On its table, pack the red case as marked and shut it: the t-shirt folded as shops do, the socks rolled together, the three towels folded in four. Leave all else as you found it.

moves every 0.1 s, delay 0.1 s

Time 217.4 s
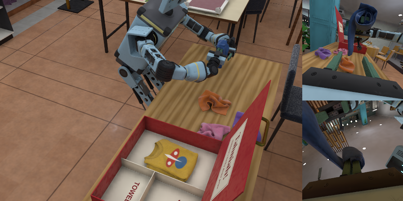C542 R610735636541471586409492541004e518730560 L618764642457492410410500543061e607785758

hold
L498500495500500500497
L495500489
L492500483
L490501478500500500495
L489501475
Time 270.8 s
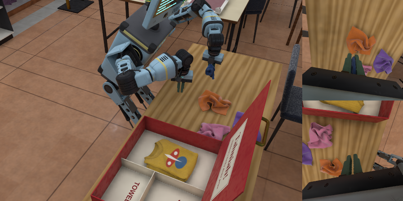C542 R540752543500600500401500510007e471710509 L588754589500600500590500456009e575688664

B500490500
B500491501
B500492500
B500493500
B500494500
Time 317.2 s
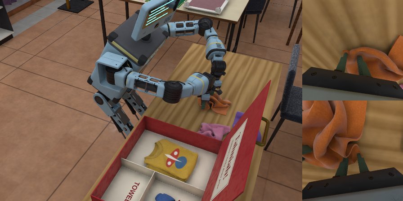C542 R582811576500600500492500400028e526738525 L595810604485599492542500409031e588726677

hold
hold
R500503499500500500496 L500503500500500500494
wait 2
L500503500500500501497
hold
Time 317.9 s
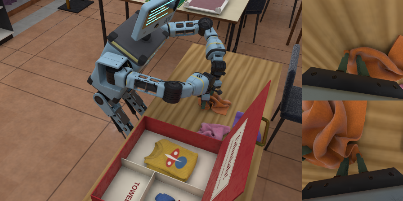C542 R582811576500600500492500400024e526738524 L595810604485599492542499409025e588726677

hold
R500503499500500501494 L500502501501500500496
L500503501
hold
hold
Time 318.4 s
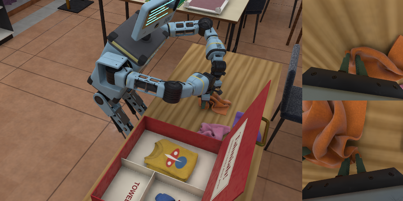C542 R582811576500600500492500400019e526738525 L595810604484599493542500409019e588726677

R500503499500500500494 L500503500500500500494
hold
R500503499499500500497
hold
R500503500500500500496 L500502500500500500495
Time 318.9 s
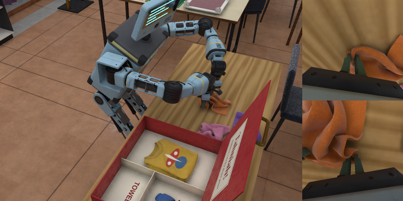C542 R582811576500600500492500400012e526738524 L595810604485599493542500409014e588726677

hold
L500503500
hold
R500503500500500501495 L500503500500500501495
R500503500500500501495 L500503500500500501495
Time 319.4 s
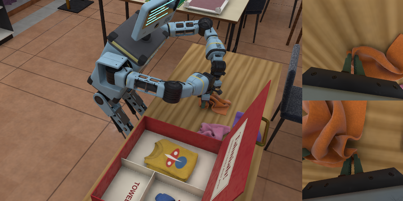C542 R582811576501600500492500400007e526738524 L595810604485599493541500409007e588726677

hold
hold
L501502500
hold
L500503500
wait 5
R498497498500502500500 L500498500500500499500
R496489496500505500500 L499491500501499499500
R494479494500508500500 L497481499501498498500
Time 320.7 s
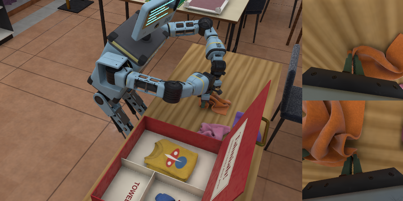C542 R581810575500600500489500401005e526737524 L595809604485599493542500409006e588726677

R492471493500511500500 L495474498501498498500
R490469493500512500500 L495471499502497498500
R490469493500512500500 L495472499502497498500
R491469492500510500500 L495472498501497498500
R490470492500509501500 L494472498501497498500
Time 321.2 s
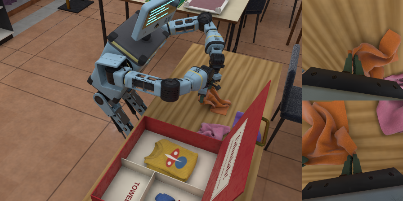C542 R577794571501600500469500405005e522728517 L593795603489599494546500411006e587718678

R489470493500508501500 L493472498501497498500
R489470492500508500500 L492472498502497499500e495481498
R489470491499508500500 L492472497502497499500
R488470491499509501500 L492472497502497498500
R488470491499509501500 L492472498502497498500
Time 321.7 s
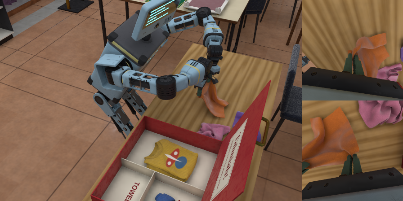C542 R571777567501600501455501411006e517719511 L588779601493600495551500414006e585709678

R488470491499508500500 L491472499502497499500
R487470491499508501500 L491472498502497499500
R487470490499509501500e488479495 L491472498502497498500
R487471489499509501500e487479495 L490472497502497498500
R487470490499509501500e486482494 L489472497503497498500
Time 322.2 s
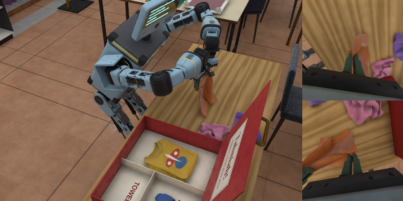C542 R564760564501600501442502419006e511709507 L583763598496600496555499417006e582700677

R486470490498508501500e488486495 L490472497503497498500
R485470490498508501500e488485496 L489472497502497498500
R485471490498509501500 L488472497502497498500e494489493
R486472490498508501500 L488473497503497498500e496493492
R488478491498506502500 L491480498503497499500
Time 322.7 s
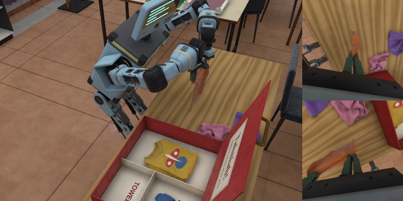C542 R557743560501600501430502429006e503701504 L575747595499600498560499420006e577692673

R492485493499505502500 L495486499
R496492494 L499494501502499499500
L501499503
hold
hold
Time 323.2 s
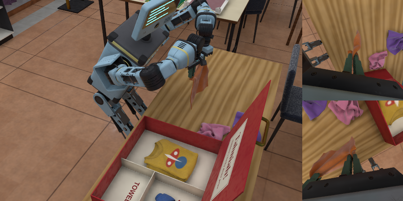C542 R554738558501600502426502432006e500697503 L572741593500600499562499421006e576689671

hold
hold
hold
hold
hold
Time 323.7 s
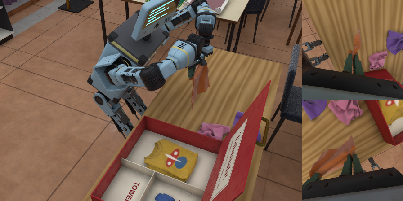C542 R554738558501600502426502432006e500697503 L572741593500600499562499421006e576689671

hold
hold
hold
hold
hold
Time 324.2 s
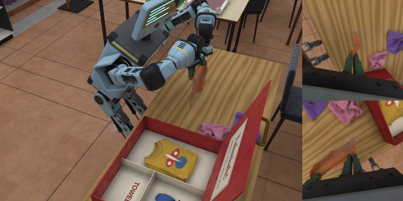C542 R554738558501600502426502432006e500697503 L572741593500600499562499421006e576689671

hold
hold
hold
hold
hold
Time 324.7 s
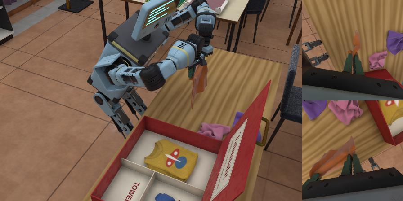C542 R554738558501600502426502432006e500697503 L572741593500600499562499421006e576689671

hold
hold
hold
hold
hold
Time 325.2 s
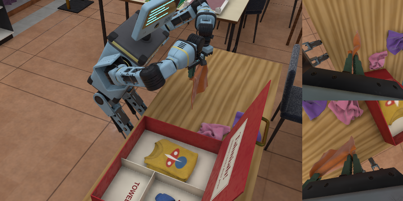C542 R554738558501600502426502432006e500697503 L572741593500600499562499421006e576689671

hold
hold
hold
hold
R506501496 L509501502
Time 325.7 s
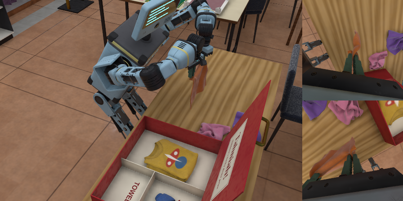C542 R554738558501600502426502432006e500697503 L572741593500600499562499421006e576689671

R514501496 L516502501
R523501496497501501500 L524503500
R531501495 L530503499
R534501494 L533504497
R534501494 L533504496
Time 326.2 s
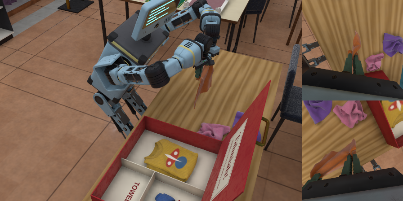C542 R566738558500600500426500433006e506698508 L583742592500600499562500421006e577691670

R533501493498500500500 L533505495502499499500
R533501493 L532506495
R533501493 L532506494
R533502492 L533507493
R536505489 L536508492501500500500
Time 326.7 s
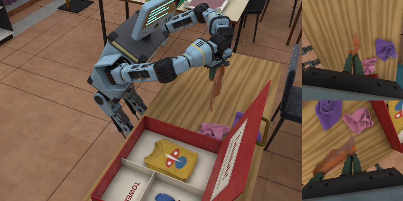C542 R584738555500600499426499433006e515700520 L600744589500600500562500422006e579696663

R538509488 L538511491
R533513489 L534514491
R525516491 L526516493
R511520496 L512520498
R497525501 L499525503
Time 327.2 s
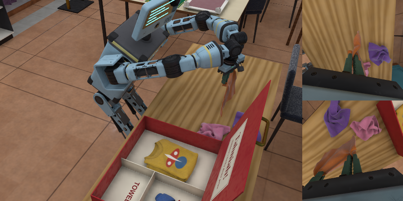C542 R600744551499600499426499433006e526706537 L616750585499600501562501421006e580703652

R487529504 L491528507
R482531507 L487530509e505503517
R481530508 L485530510e504502517
R481528508 L485527510e505506515
R481527509499501501500e493506484 L484527510
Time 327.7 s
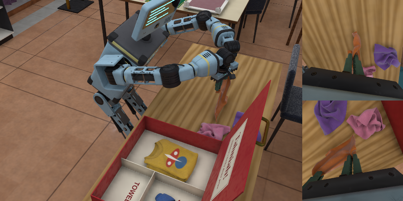C542 R592759555500600499426499433006e522711524 L609765588500600501562501421006e583706659

R480526509e493504486 L483526511
R479526509 L482525511
R479526509 L482525511
R478526509 L482525511
R478525510 L482524512
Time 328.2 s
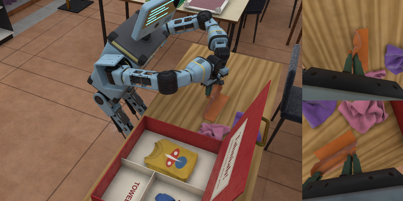C542 R581773560500600499425499433006e519715515 L599778593500600501562501421006e585709666

R479524509 L481523512
R479525510 L481523511
R478525510 L482523511
R478524510 L482522511
R478524510 L481521511
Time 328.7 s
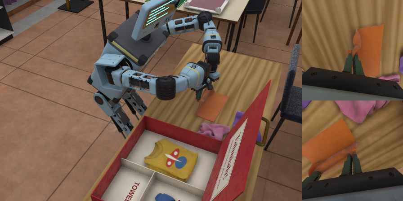C542 R569785566500600499425499433006e516719511 L589790598500600501562501421006e586713671

R477524510499500501500 L481521512
R477524510 L481521512
R477524510 L481520512
R477523510 L480519512e501504502
R477522511 L480517512e500501500
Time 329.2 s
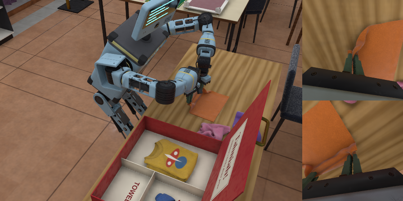C542 R557798572500600499426499433006e516725509 L578801604500600501562501421006e587716673

R476522511e503506503 L479515512e501504502
R476520511499500500500e503504504 L478514513e500506503
R481515509e503505503 L482510511e502503501
R485512506 L487508508e501503501
R492507503 L494504504e500500499
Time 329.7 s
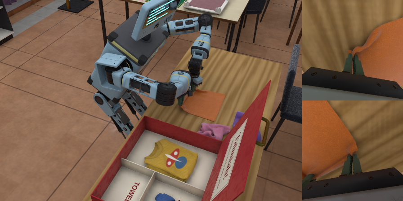C542 R545807578500600499425499433006e517728509 L567808609500600501562501421006e587718674

L499502502
R499501499
hold
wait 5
R499503499 L501503501
R499506499 L501505501
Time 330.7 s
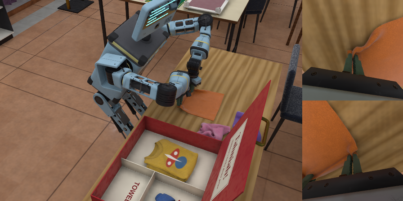C542 R544808578500600499425499433006e517729509 L566808609500600501562501422006e587718674

R500507499 L500506501
R500506499 L500506501
R499504499
R499503499
hold
hold
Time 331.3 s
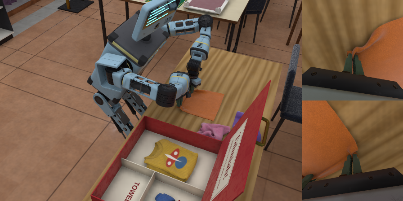C542 R544810578500600499425499433005e517730510 L566810609500600501562501422006e588719673

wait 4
R500502499499500501510 L501503502500500500510
R500502499499500501507 L501502502500500500507
L500502501
hold
L500501500501500500497
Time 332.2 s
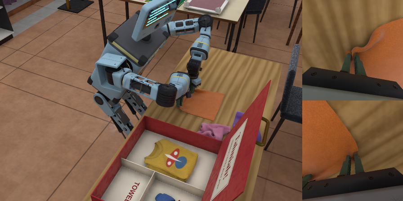C542 R544810578500600498425498434013e517731510 L566810610500600501562501422013e588720674

hold
hold
L500502500
R499501500500500500506 L500502500500500500509
R498501499 L499501502
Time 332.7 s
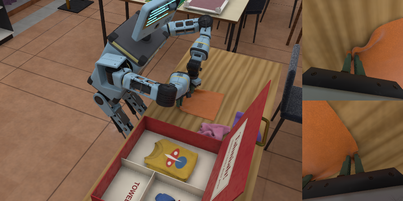C542 R544810578500600498425498433014e518731510 L566810610500600502562501422011e588720673

R498501498500500500507 L498501503500500500510
R497501497 L498501503
R497500497500500500507 L498501503500500500507
R497501497 L498501504
R498501497500500500506 L498501504500500500507
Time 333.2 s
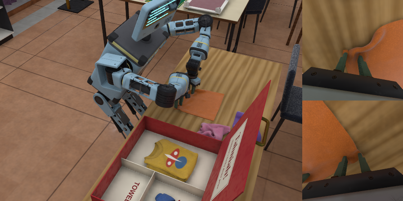C542 R542810577500600498425499433033e517730509 L565810611500600502562501422033e588720674

R497501497 L498501504
R497501497500500500507 L497501503500500500507
R497501497 L497501503
R497500497500500501497 L498501503
R497501497 L498501503
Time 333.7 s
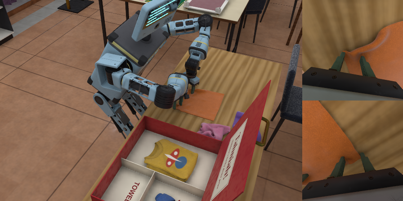C542 R541810576500600499426499433047e515730507 L564810613500600502562501422046e588720675

R497501497 L498501503
hold
R499501498499500500500
hold
R500501499499500500503
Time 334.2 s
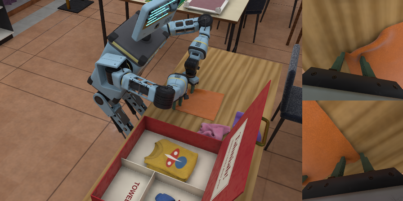C542 R540810575500600498426499433044e515730506 L563811613500600501562501422047e588720676

L500500500500500500497
R500501500500500501500 L500500500500500500496
R500501500500500501497 L500500500500500500509
hold
hold
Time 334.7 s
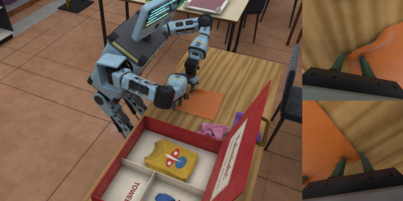C542 R540810575500600498426499433044e515730506 L563811614500600501562501421046e588720676

R500492499 L501492501
R500483498500501500500 L503483501
R502479497500505500500 L505479501500498500500
R504479497500509500503 L506479501500496500500e497487509
R506483496500514500503 L507483500500495500500e497488506
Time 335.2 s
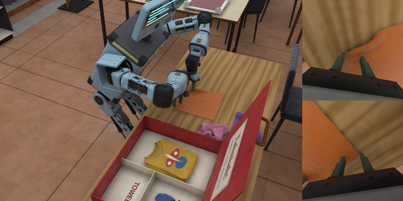C542 R541803573499600498422498437044e513727505 L564803614500600501564501423046e587717679

R507487497500517499500 L508487500500494500500
R508489497500518500500 L509490500500493500500
R509489496500518500500 L510489499500493500500
R510491495500518499500 L511490499500493500500
R511492494500519499500 L511492498500493500500
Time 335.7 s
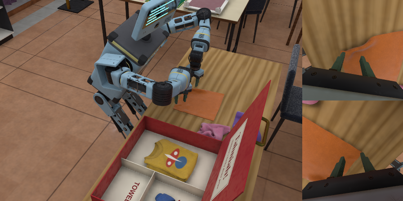C542 R545796571499600499406499466047e512723504 L569796614500600501572501431046e585712682

R512493494500519500500 L512493498500494500500
R513494493500518500497e500495501 L513493497500494500500
R514494493500518499500e499494500 L514494497499493500500
R515495493500518499500e500496501 L514495496499493500500
R516496492500518500500 L515496496500493500500
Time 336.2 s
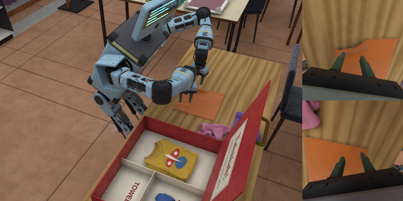C542 R552792568500600500400500501047e511721504 L576792613500600500581500441046e585711684

R517498491500518500500 L516498495500493500500
R518498491500518500500 L517499495500493500500
R519498491500518499500 L518498495500494500500
R515499492499514499500 L515499495500495500500
R511500494499509500500 L510500496
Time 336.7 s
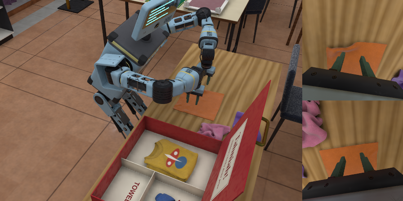C542 R562791563500600500406500535044e512720505 L586791610499600500588501452046e585712683

R506500497500505500500 L504500498500498499500
L501500500
L500500500500500500500
hold
L500500500
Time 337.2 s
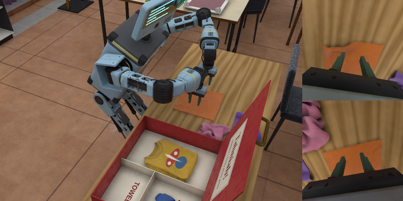C542 R564791562500600500409500540044e513721506 L588791610500600500589500454046e585712682

hold
R502503501500499500500 L499503496e500498495
R504507503500497500500 L497508492500501500500
R505513504500496500500 L496513488500502500500
R506518504500495499500 L496518486
R505521504500495499500 L496520487499502500500
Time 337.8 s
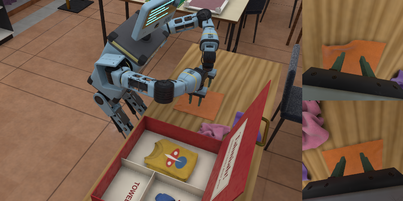C542 R566794563500600500407500537044e514723507 L586794606500600500588500452046e586713678

R503521502500495500500 L496521491
R501522501500496500500 L498522495500501500500
R501523500 L499522497
R500519500 L499518498
R500512500 L500512500
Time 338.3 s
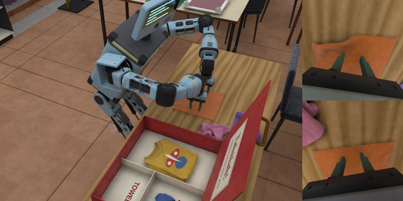C542 R567806564500600500405500530044e517730509 L585806602500600500587500450046e588719671

R500506500 L500506501
L500502500
hold
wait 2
R500501500 L500501500
R500502500 L500502500
